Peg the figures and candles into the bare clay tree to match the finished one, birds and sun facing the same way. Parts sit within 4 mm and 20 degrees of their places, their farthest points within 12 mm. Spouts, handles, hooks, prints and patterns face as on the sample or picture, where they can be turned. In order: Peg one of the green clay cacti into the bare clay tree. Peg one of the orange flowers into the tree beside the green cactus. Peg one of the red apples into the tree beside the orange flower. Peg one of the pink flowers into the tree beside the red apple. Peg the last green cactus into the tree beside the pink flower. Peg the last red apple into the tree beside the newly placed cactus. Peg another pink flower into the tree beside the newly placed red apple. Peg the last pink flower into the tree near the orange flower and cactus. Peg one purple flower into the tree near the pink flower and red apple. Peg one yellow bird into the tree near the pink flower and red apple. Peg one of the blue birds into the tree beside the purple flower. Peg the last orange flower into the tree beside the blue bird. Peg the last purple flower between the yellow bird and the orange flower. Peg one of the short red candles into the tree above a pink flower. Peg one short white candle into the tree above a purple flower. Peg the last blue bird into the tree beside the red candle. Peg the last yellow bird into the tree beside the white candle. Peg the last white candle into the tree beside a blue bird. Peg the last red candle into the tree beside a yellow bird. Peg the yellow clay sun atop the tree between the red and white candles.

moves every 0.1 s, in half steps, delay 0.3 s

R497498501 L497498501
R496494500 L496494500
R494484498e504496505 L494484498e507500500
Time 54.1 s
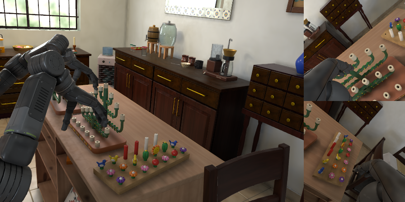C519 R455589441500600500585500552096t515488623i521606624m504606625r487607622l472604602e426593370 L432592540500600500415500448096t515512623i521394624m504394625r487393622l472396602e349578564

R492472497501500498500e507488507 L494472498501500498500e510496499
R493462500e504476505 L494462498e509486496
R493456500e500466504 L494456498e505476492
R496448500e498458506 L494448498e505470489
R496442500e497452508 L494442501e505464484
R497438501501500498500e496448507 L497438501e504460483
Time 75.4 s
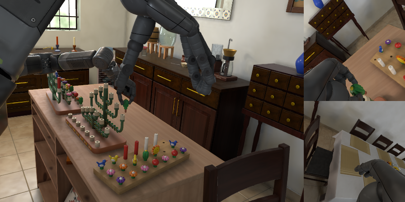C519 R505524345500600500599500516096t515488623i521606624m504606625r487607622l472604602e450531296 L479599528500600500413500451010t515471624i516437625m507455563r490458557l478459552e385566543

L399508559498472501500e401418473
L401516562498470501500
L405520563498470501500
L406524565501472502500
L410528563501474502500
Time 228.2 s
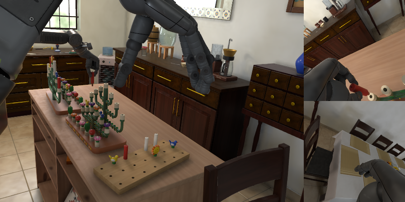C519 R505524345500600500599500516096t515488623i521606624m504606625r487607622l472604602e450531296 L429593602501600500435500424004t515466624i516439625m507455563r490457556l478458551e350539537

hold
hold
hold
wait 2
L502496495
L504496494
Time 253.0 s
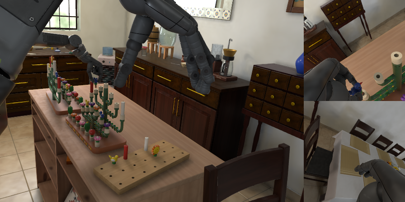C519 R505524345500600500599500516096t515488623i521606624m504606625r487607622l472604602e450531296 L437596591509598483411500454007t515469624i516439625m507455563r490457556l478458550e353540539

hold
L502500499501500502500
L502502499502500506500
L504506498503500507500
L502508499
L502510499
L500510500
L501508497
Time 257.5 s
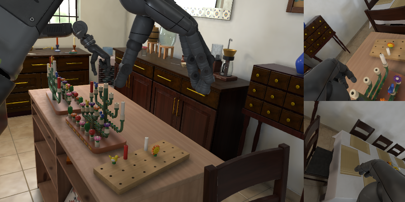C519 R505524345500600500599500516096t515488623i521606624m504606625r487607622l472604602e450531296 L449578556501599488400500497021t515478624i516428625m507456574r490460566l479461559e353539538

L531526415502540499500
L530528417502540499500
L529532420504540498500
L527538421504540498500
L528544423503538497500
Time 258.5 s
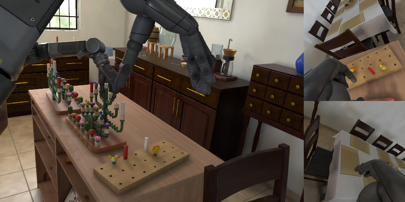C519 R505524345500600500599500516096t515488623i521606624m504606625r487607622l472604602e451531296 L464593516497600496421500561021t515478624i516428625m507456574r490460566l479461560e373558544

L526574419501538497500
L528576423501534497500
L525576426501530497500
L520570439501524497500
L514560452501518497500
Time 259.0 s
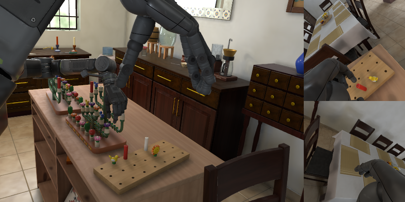C519 R505524345500600500599500516096t515488623i521606624m504606625r487607622l472604602e450531296 L471610497498600499445500583021t515478624i516428625m507456574r490460566l479461560e388574541

L510550467501512497500
L505538481499506498500
L501520491499502498500
L498508496
hold
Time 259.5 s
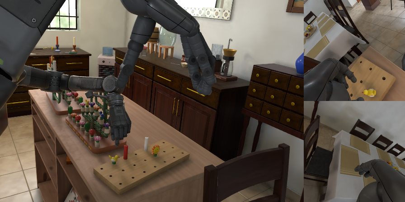C519 R505524345500600500599500516096t515488623i521606624m504606625r487607622l472604602e450531296 L476627483499600500462499593021t515478624i516428625m507456574r490460566l479461560e399586535

hold
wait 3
L497498503
hold
hold
hold
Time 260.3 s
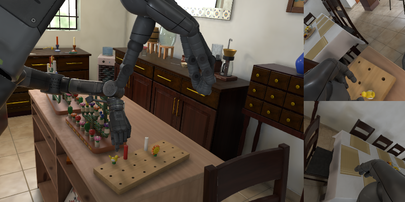C519 R505524345500600500599500516096t515488623i521606624m504606625r487607622l472604602e450531296 L476630482500600500463500593021t515478624i516428625m507456574r490460566l479461560e399588534

L497510499500502500500
L496524500
L496542500
L496552502
L496552502
L498544501
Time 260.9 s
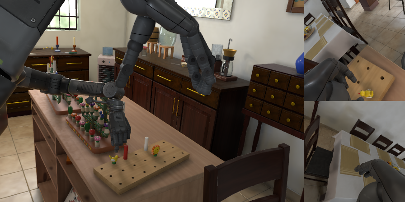C519 R505524345500600500599500516096t515488623i521606624m504606625r487607622l472604602e450531296 L476632482500600500464500593021t515478624i516428625m507456574r490460566l479461560e399588534

L500530500
L499520498t500499500i499501500
L497510499t500496500i499504500
hold
L498500501i500504500
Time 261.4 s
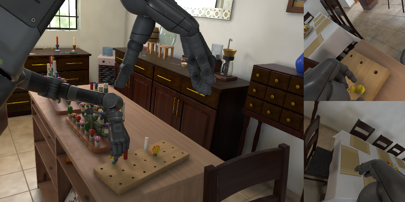C519 R505524345500600500599500516096t515488623i521606624m504606625r487607622l472604602e450531296 L476643482500600500464500593021t515478624i516428625m507456574r490460566l479461560e398592533

Lt500497500i500504500
Li500504500
Lt500497500i500504500
Li501505500
L500496500t500497500i501505500
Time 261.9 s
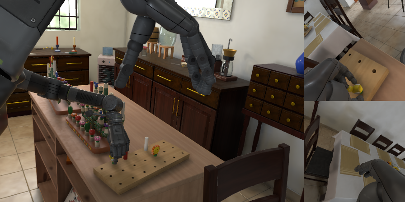C519 R505524345500600500599500516096t515488623i521606624m504606625r487607622l472604602e450531296 L475645482500600500464500593015t515474624i515433625m507456574r490460566l479461560e398593532

L500482500i501505500
L500468500t500497500i500503500
L498452501500498500500i500503499
L496442502500492500500t500493498i501507497m500500498r500500498l500499498
L497424508500482500500t501490497i502511496m500500497r500500497l501500497
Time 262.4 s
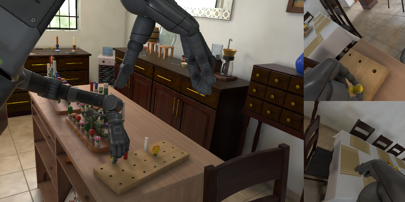C519 R505524345500600500599500516096t515488623i521606624m504606625r487607622l472604602e450531296 L476644482500600500464500593009t515471624i516439626m507456574r490460566l479461560e398593532

L497414512500474500500
L497410519500466500500t500490497m500500497r500500497l501499497
L496412521500460500500m500500497r500500497l501500498
L495418524500458500500m500500497l500500498
L496422526500458500500m500500497r500500497l500500498
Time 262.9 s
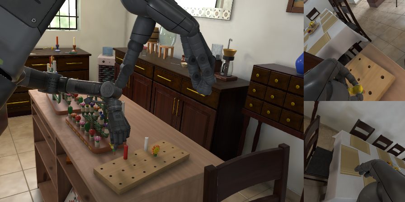C519 R505524345500600500599500516096t515488623i521606624m504606625r487607622l472604602e450531296 L475629484500600500454500589007t516470624i516441625m507456571r490460564l479461557e396586536

L496430526498460501500
L496434526498460501500m500500497r500499497l500499498
L497440528500458500500
L496442530500458500500t501490498m500500497r500499498l500499498
L495444533500458500500
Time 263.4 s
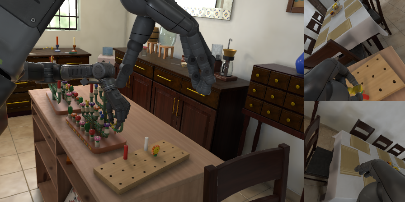C519 R505524345500600500599500516096t515488623i521606624m504606625r487607622l472604602e450531296 L475609490500600500427500568007t515470624i516441625m507456567r490460560l479460554e390576540

L495446533500460500500
L496450537500458500500m500499499r500499499l500499499
L495454539500458500500
L495456544501458502500
L496456545501460502500r499499499
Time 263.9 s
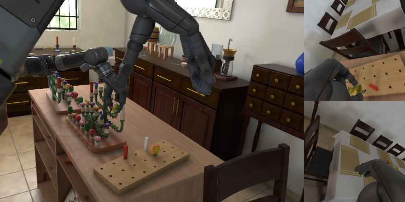C519 R505524345500600500599500516096t515488623i521606624m504606625r487607622l472604602e450531296 L474595497500600500408500539007t516470624i516440625m507456564r490459557l478459551e386569542

L495460550502458499500
L494466551502458499500
L493470553500458500500
L495474559500460500500
L495482563500460500500
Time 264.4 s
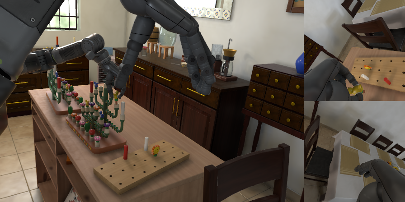C519 R505524345500600500599500516096t515488623i521606624m504606625r487607622l472604602e450531296 L473585508500600500400500504008t516470624i516440625m507455563r490458556l478458551e383565543

L494490566500458500500
L492500571501458502500
L492510573503458501500
L492528573503460501500
L493542569502462499500
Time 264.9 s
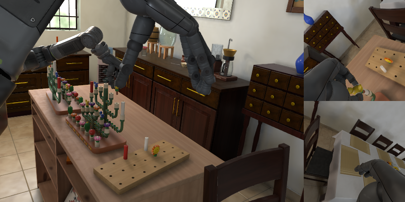C519 R505524345500600500599500516096t515488623i521606624m504606625r487607622l472604602e450531296 L472580523500600499405500469008t516470624i516440625m507455563r490458556l478458551e381562544

L494554557500468500500
L496556541500474500500
L497548523500482500500
L498536510502488499500
L500520500
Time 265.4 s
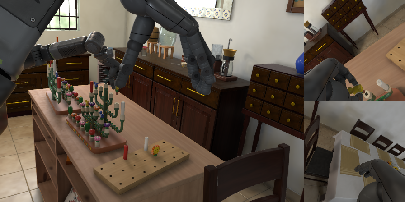C519 R505524345500600500599500516096t515488623i521606624m504606625r487607622l472604602e451531296 L470588541500600500420500440008t516470624i516440625m507455563r490458556l478458551e376560544

hold
L499498498
hold
hold
hold
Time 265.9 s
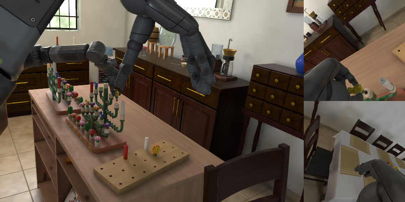C519 R505524345500600500599500516096t515488623i521606624m504606625r487607622l472604602e450531296 L470596544500600500426500433008t516470624i516440625m507455563r490458556l478458551e375560544

hold
L501498497
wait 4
L502502499498496505500
L503506501496490511500
L504510498
L502510499
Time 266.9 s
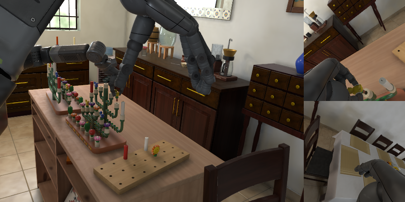C519 R505524345500600500599500516096t515488623i521606624m504606625r487607622l472604602e450531296 L470596544500600500426500433008t516470624i516440625m507455563r490458556l478458551e375560544

L499510498
L497510499
L498510496
L499510498
L499510498
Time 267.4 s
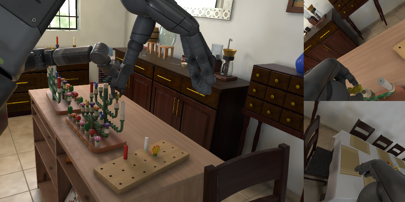C519 R505524345500600500599500516096t515488623i521606624m504606625r487607622l472604602e450531296 L470599544495600498429496430008t516470624i516440625m507455563r490458556l478458551e378564544

L500510500
L499508498
L499508498
hold
hold
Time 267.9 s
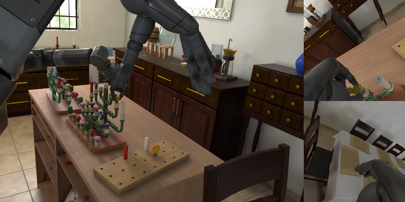C519 R505524345500600500599500516096t515488623i521606624m504606625r487607622l472604602e450531296 L470602544495600498429496430008t516470624i516440625m507455563r490458556l478458551e378564544

hold
Lt501492498i501507498r500499500
Lt500497499i500503499
Lt500501500i500499500r500501500
Li500499500r500501500
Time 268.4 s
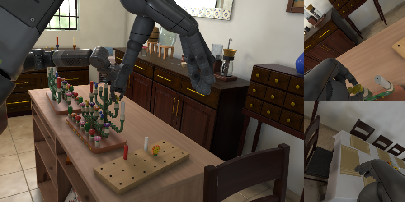C519 R505524345500600500599500516096t515488623i521606624m504606625r487607622l472604602e450531296 L470603544496600498429496430007t516470624i516440625m507455563r490458556l478458551e378564544

Lt500502500i500498500
L500494500t500503500i500498500
L500480500t500504500i500496500
L499464498t500502500i500495500m500500502r500501502l500501501
L500450496t500501500i499495500m500502507r500501506l501502505
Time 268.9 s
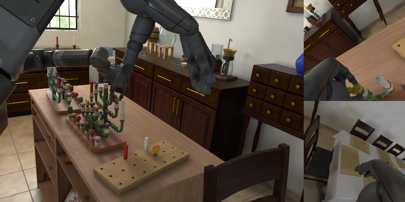C519 R505524345500600500599500516096t515488623i521606624m504606625r487607622l472604602e450531296 L470603544495600498429496430010t515472624i516438625m507455563r490458556l478458551e378564544

L505444491i499498500m500502507r500501505l500502504e520498500
L520446481501502497500m499501507l501502504
L533454466505506496500m499500505r500500502l501501504
L549472453505510496500m500500502r500500502l501500504
L559490444503512497500m500500502r500500502
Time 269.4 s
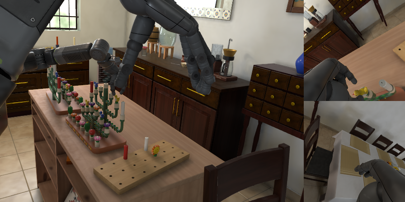C519 R505524345500600500599500516096t515488623i521606624m504606625r487607622l472604602e451531296 L471593543496600498429496430015t515474624i515432625m507457569r490460561l478460555e380564544

L565516439501516497500r500500502l500500502
L571536437501520497500r500500502
L570556439499524498500r500500502
L566570441499526498500
L559582450499526498500
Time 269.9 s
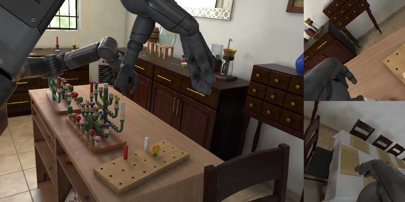C519 R505524345500600500599500516096t515488623i521606624m504606625r487607622l472604602e451531296 L485591531499600501422500437015t515475624i515433625m506457573r490460564l479461559e395570541

L556590454499526498500
L550594463499524498500
L543592468499520498500i500499500
L533582475499514498500
L524570481499508498500
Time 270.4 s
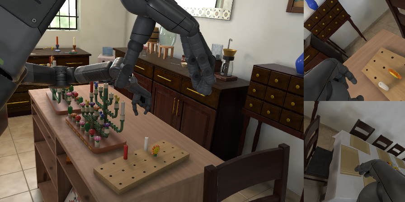C519 R505524345500600500599500516096t515488623i521606624m504606625r487607622l472604602e451531296 L501610518499600500410500456015t515475624i515433625m506457574r490460566l479461560e406580535

L514550487
L506536493i500501500
L501516497
hold
hold
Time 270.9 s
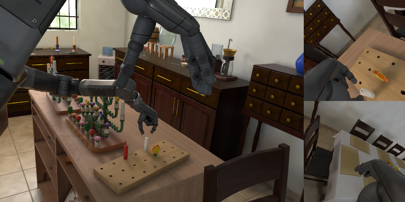C519 R505524345500600500599500516096t515488623i521606624m504606625r487607622l472604602e451531296 L508628513500600500407500464016t515475624i515432625m506457574r490460566l479461560e410588530

hold
hold
hold
L496498502
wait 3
L497510499
L497522499
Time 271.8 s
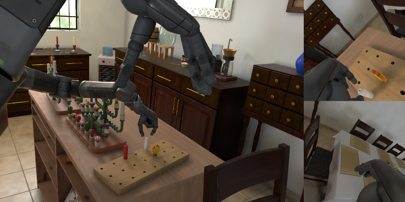C519 R505524345500600500599500516096t515488623i521606624m504606625r487607622l472604602e451531296 L508630513500600500407500464015t515475624i515432625m506457574r490460566l479461560e410589530

L497532499501500502500
L497532499e498504496
L497528499
L497520499t500498500i500502500
L497510499t500496500i500504500
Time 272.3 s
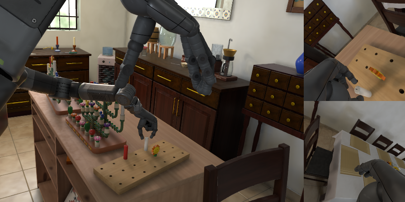C519 R505524345500600500599500516096t515488623i521606624m504606625r487607622l472604602e451531296 L508634513499600500407500464015t515475624i515432625m506457574r490460566l479461560e410591529

hold
Lt500497500i500504500
Lt500497500i500504500
Lt499497500i500504500
Lt499497500i500505500
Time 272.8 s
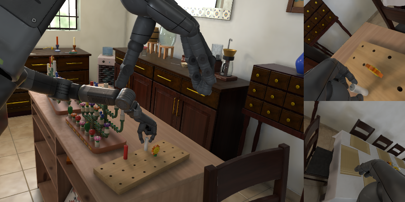C519 R505524345500600500599500516096t515488623i521606624m504606625r487607622l472604602e450531296 L507638513499600500407499464010t515471624i515435625m506457574r490460566l479461560e409591528

L498484501t499497500i500505500
L498468501t500499500i500502500
L496452502t501494498i501505498m500500499r500500499l500500499
L492444506t502490497i502509496m500500497r500500497l501500497
L481434517t502489497i502510496
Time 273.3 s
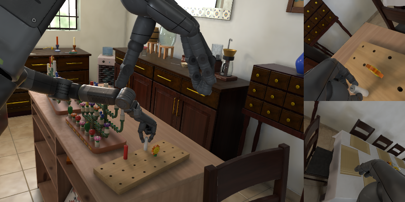C519 R505524345500600500599500516096t515488623i521606624m504606625r487607622l472604602e450531296 L508637513499600500407499464006t514469624i515440626m506457574r490460566l479461560e409591529

L471424530t501489497i501511497m500500497r500500497
L460414543500498500500t501489497i501510497m500500497r500500497l501499497
L453408553500496500500m500500497
L448408557500494500500m500500497r500500497
L447412558500492500500m500500497r500499497l500500498
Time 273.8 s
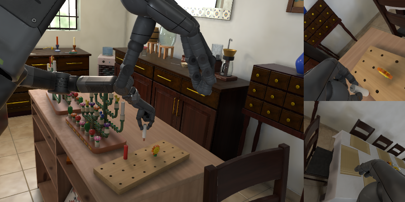C519 R505524345500600500599500516096t515488623i521606624m504606625r487607622l472604602e450531296 L504622517500600500407500464004t515468624i516441625m506457570r490460562l479461557e407586532

L446412561500490500500
L446412561500490500500m500500497r500499497l500500498
L444416561500490500500
L440420563500490500500
L440424567500490500500m500499498r499499499l500499499
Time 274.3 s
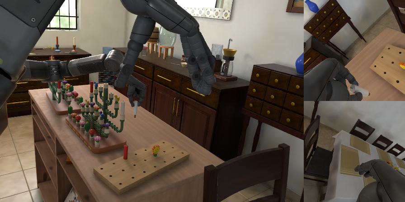C519 R505524345500600500599500516096t515488623i521606624m504606625r487607622l472604602e450531296 L492600531500600500409500458004t515468624i516441625m506456566r490459558l479460553e397575539

L438430568500490500500
L435436567498492501500
L432438569500490500500
L431444571501492502500
L427450573501492502500
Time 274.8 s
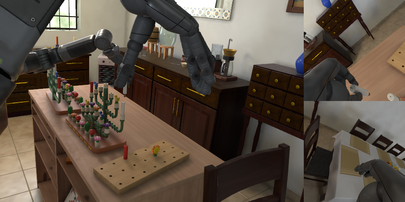C519 R505524345500600500599500516096t515488623i521606624m504606625r487607622l472604602e450531296 L477582548500600500413500450005t515468624i516441625m507455563r490458556l478459552e385564543

L425462574500492500500
L426478571500494500500e426452490
L429502568500496500500e424454485
L433524562
L445538550
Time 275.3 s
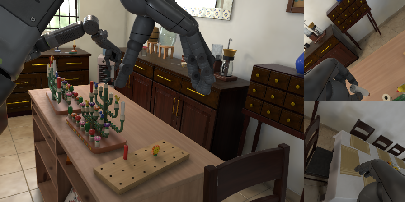C519 R505524345500600500599500516096t515488623i521606624m504606625r487607622l472604602e450531296 L460570566500600500417500444005t515468624i516441625m507455563r490458556l478459551e369554543

L457544536
L476540519
L487532510
L496516502
hold
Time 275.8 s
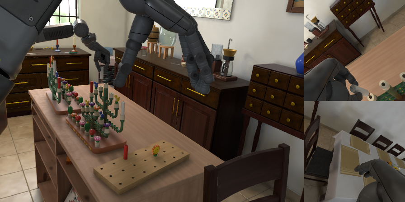C519 R505524345500600500599500516096t515488623i521606624m504606625r487607622l472604602e450531296 L446578579500600500418500443005t515468624i516441625m507455563r490458556l478459551e354544540

L501498497
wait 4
L505498496
hold
hold
hold
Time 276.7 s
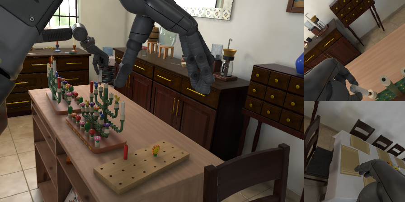C519 R505524345500600500599500516096t515488623i521606624m504606625r487607622l472604602e451531296 L445581580500600500418500443005t515468624i516441625m507455563r490458556l478459551e352543539

L501498497
L501500497
L502504499
L502508499
L502510499
L501510497t503489497r500499499l500499499
L501510497
